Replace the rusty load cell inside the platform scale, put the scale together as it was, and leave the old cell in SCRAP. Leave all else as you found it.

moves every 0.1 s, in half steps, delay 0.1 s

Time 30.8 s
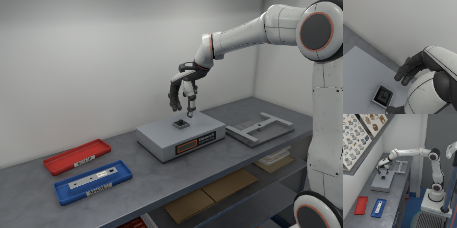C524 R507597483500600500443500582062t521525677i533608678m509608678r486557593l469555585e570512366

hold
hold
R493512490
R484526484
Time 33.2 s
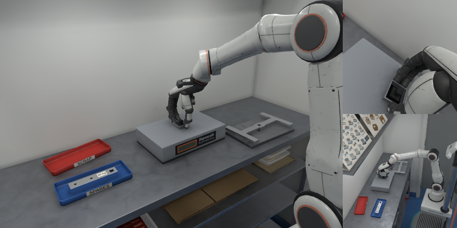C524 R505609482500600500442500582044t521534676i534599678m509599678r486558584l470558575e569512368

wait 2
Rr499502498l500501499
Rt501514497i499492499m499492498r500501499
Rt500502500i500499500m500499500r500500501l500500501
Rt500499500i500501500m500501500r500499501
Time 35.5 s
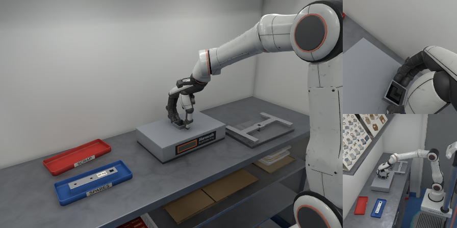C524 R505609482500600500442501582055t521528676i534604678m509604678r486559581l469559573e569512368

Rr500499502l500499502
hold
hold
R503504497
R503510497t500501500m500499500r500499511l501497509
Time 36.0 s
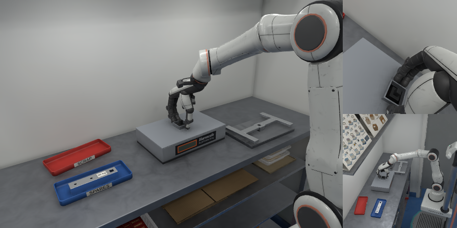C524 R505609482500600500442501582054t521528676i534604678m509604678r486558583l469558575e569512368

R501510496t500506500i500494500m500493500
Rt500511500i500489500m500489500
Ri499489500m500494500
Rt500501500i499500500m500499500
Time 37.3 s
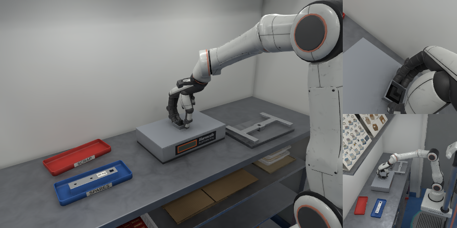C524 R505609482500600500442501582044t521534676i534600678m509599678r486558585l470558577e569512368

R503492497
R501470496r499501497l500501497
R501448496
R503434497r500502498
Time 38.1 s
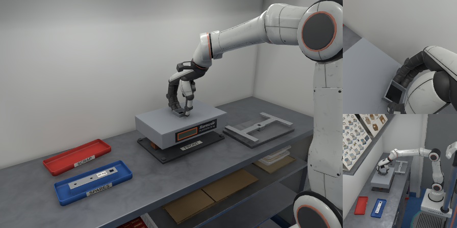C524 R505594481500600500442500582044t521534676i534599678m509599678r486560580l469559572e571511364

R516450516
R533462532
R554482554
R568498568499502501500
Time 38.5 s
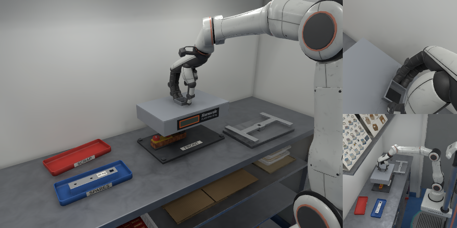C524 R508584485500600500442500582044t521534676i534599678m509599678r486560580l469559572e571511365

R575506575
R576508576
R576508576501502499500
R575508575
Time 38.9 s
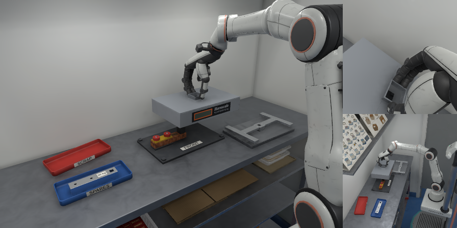C524 R524585501500600498443501582044t521534676i534599678m509599678r486560580l469559572e571515377

R575508575503502500500
R575510578
R574510576
R572510575501502499500
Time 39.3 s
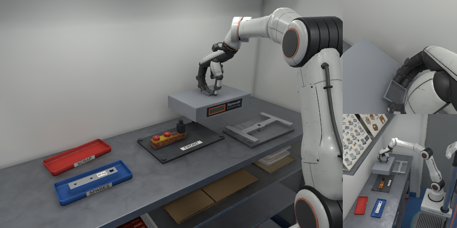C524 R540588518500600499444501583044t521534676i534599678m509599678r486560579l469559572e574521391

R574510573
R571512571503502500500
R561516561
R547520549503502500500
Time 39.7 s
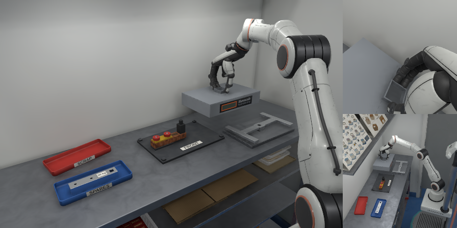C524 R554591533500600498444502583044t521534676i534599678m509599678r486560579l469559572e579533407

R534528537
R527536527
R520542517
R511546511t501524495r499501500
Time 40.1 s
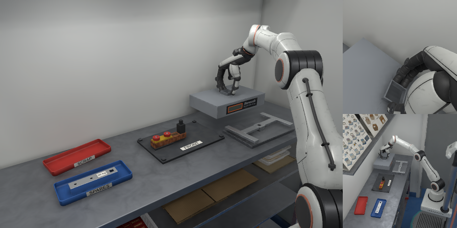C524 R563597543500600499445501583044t521534676i534599678m509599678r486560580l469559572e582542416

R504550504500502500500
R501554501500502500500
R501540499
R500522497
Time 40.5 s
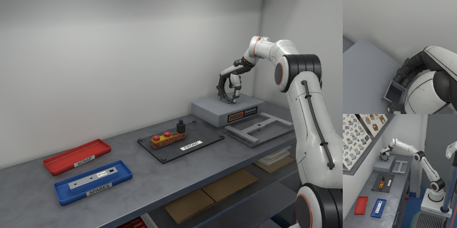C524 R566611546500600499446501584044t521533677i534599678m509599678r485561580l469559572e583545418

R500508497
hold
hold
R500496497
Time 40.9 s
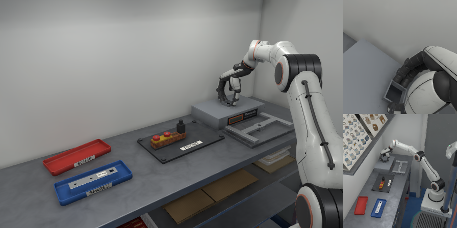C524 R566613546500600499446501584044t521534677i534599678m509599678r485561580l469559572e583545418

hold
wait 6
R500498497t501520496i499491499m499490497
R500504497t500507499i499497500m500496499r501500500l499500500
R500508497t500499500i500501500m500501500
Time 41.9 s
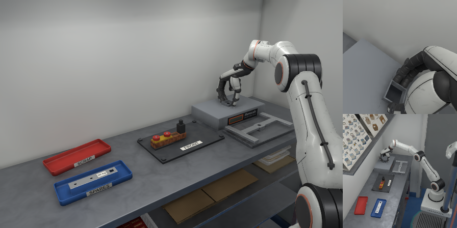C524 R566613546500600499446501584045t521533677i534599678m509599678r485561580l469559572e583544418

R500510497t500499500
Rt500498500i500502500m500502500
Rt500498500i500502500m500502500
Rt500494500i500505500m500505500r500499501l500499501
Rt501490500i500511500m500510500r499499502l501500502
Rt501489500i500512500m500510500r499497509l502498507
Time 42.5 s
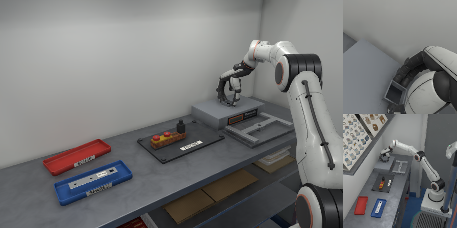C524 R566613546500600499446501584050t521531676i534602678m509602678r486561580l468559572e583544418

R500510497t501491500i500510500m500508500r499499507l501499505
Rt500494500i499507500r500499504l501498507
Ri499504500r500500503l501498505
R500508497t500500501i500498501m500499501r500499506l501498506
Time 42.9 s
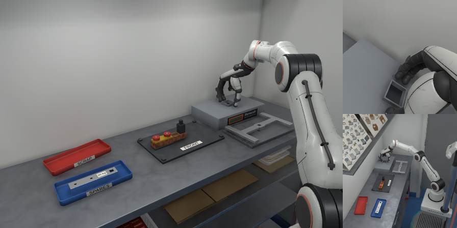C524 R566613546500600499446500584069t522522676i534613678m509612677r485558588l469557579e583544418

R500496497t500511500i500495500m500497500r500499504l501500502
R500482497t501521498i500490500m500492499r500500498l501501497
R500470497t502527495i499488498m499488497
R500466497t500492500i501500500m500501500r500500502l500500502
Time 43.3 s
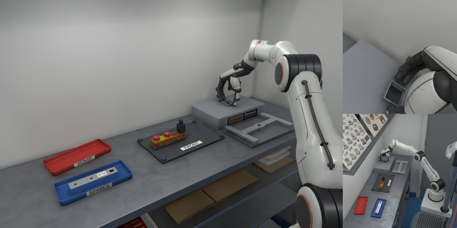C524 R566612546500600499446501584055t522532676i533609678m509608677r486557591l470556583e583544418

R500478497t499482503i501505501m500505502r500500503l500500503
Rt499482503r500500503
Rr500500502l501500501
hold
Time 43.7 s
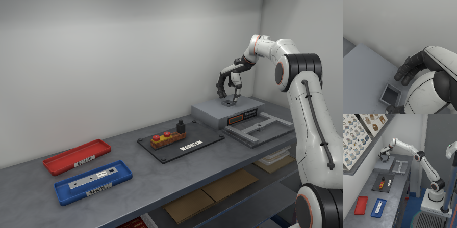C524 R566607546500600499446501584063t521525677i534609678m509608678r486557592l470556584e583544417

hold
R500492497
R500488497
R500488497
hold
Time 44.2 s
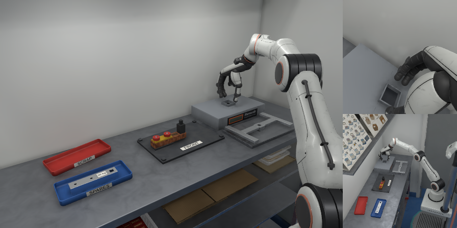C524 R566606546500600499446501584063t522524677i534609678m509609678r486557594l470556585e583544417

hold
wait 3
R497498497
hold
hold
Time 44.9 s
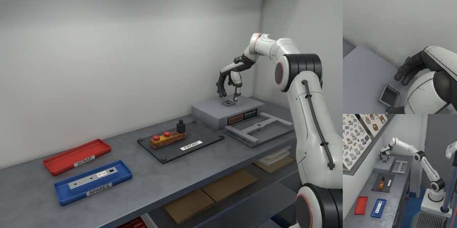C524 R566606546500600499446501584063t522524677i534609678m509609678r486557594l470556585e583544417

hold
Rt500499500i500501500
Rt500491501i498510502m499489496
Rt500479502i494519502m498464471
Rt500470500i491531499m499459449
Rt500472497i492527496m501470445
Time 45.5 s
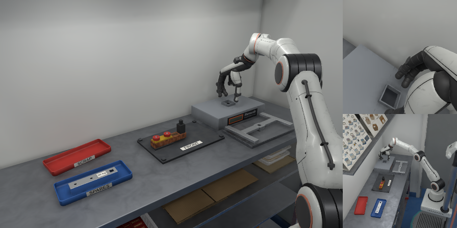C524 R566606546500600499446501584070t522514678i531620680m507591669r486557594l470556585e583544417

Rt500481497i494517496m502489460
Rt500491498
Ri498502499m500499492
Rm500500497
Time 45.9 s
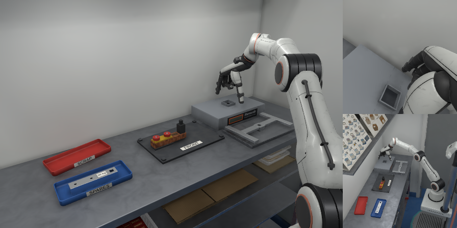C524 R566606546500600499446501584097t522486675i523648677m509562611r486557594l470556585e583544417

R491496489t500511501i499496501
R472494469i500490502
R449490449t500512501i500485502
R431488434503498500500t500511500i500486500
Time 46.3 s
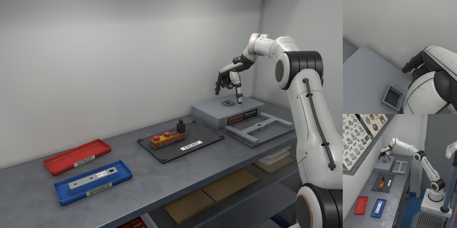C524 R563606543500600499446501584087t521494676i521643677m509562606r486557594l470556585e582541415

R422488425t500513500i500489500
R419488420t500512500i500489500
R419488420t500513500i500487500
R419490420499498501500t500511500i500489500
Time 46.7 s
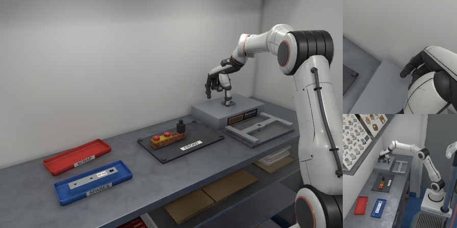C524 R547603528500600501445499584064t521508677i522626678m509562606r486557594l470556585e576526399

R421490424t500510500i500489500
R421490424499498501500t500510500i500488500
R419488422t500509500i500488500
R422488422500498500500t500509500i500488500
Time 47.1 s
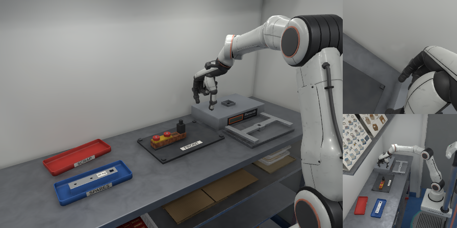C524 R529602511499600501444499583043t521522677i521610678m509562606r486557594l470556585e571518385

R422490422t500509500i500495500
R424490424499498501500t500509500i500494500
R422490422500498503500t500503499i500494499m500500499r500500499l500500499
R422488422t499500500i500498500m500501500r500499500l500499500
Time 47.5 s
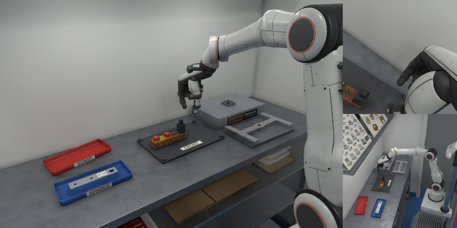C524 R512600494499600502444498583026t521533677i522600678m509561605r486557594l470556585e569514373

R421490421t500501500i500498500r500499500
R425492425499498501500t501510498i501490498m500500498r500500498l500500498
R433498434t500501500i499499500m500500501r500501500l500501500
R446504446t500503500i500498500m500500501
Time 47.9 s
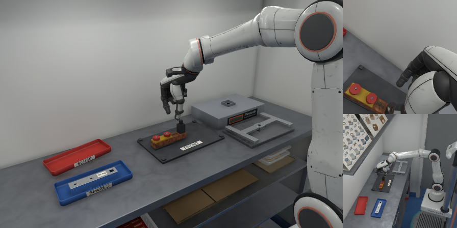C524 R495598477499600503443497582020t521537676i522594678m509562605r486557593l470555584e569511363

R459518459499498501500t500497501i499505501
R470530470l501500500
R482534482
R493524490
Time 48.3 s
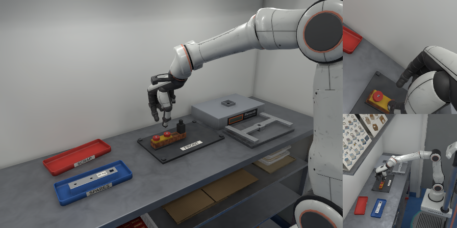C524 R485600468499600503443497582019t522538676i522594678m509562605r486557594l469556585e568511361

R499512496
hold
hold
hold
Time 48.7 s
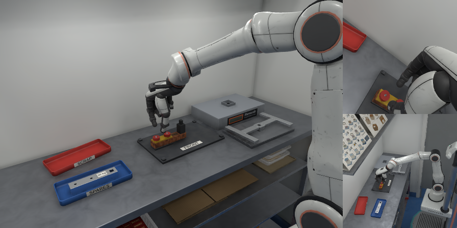C524 R483606466498600502442497582021t522537676i522596678m509562606r486557594l470556584e567511362

hold
hold
R504498501
hold
hold
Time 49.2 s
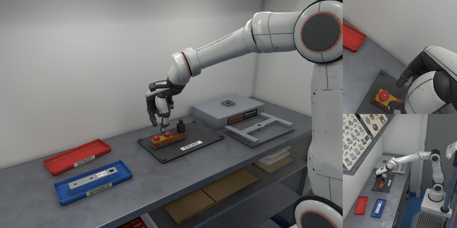C524 R484605467498600502442497582021t522537676i522596678m509562606r486557594l470556584e567511362

hold
R490510490501500499500
R480526483
R484540487
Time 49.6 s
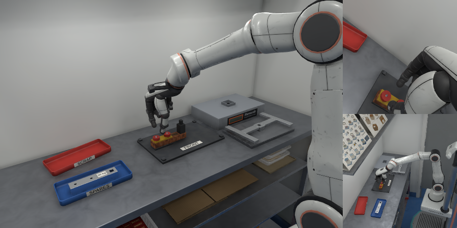C524 R482607466499600503442497582021t522537676i522596678m509562606r486557594l470556584e567511362

R496546496
R501530499
R503508500
hold
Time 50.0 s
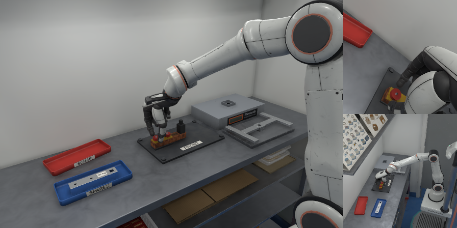C524 R480615465499600503442497582021t522537676i522596678m509562606r486557594l470556584e565512364

hold
Rt500502500i500497500
Rt500508500i500492500
Rt500501500i500498500
Rt500505499i500496499m500500498r500500499l500500499
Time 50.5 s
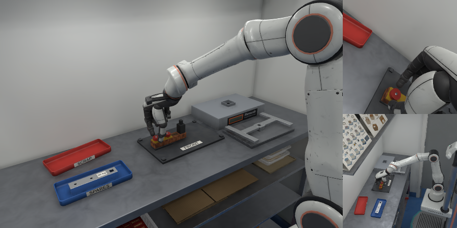C524 R481615465499600503442497582016t522539676i522592678m509562605r486557594l470556584e565512364

Rt500509498i501491498m500499495r500500496l500500496
Rt500513497i501488497r500500496l501500496
Rm500500495r500500496l501501496
Rt501511498i502490497m500500495r500500496l501501496
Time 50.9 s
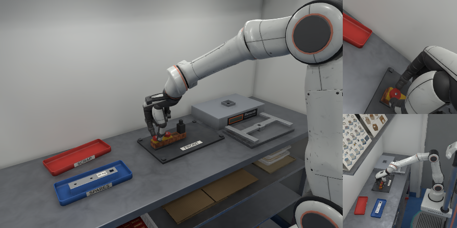C524 R481615465499600503442497582009t522544676i522588678m509561601r486557590l470556581e565512364

Ri502490497r500501496
Rm500500496r500501496l500501497
Rm500500496r500501496l500501497
hold
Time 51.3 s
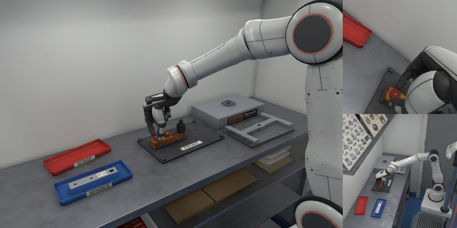C524 R481614465499600503442497582009t522545676i523588678m509562596r486558585l470557577e565512364

Rt501510497m500500496r499501496l500501497
Rt501508498i501492498r500501498
Rt500503499i500497499m500500501r500500501l500500501
Rt500499500i500501500
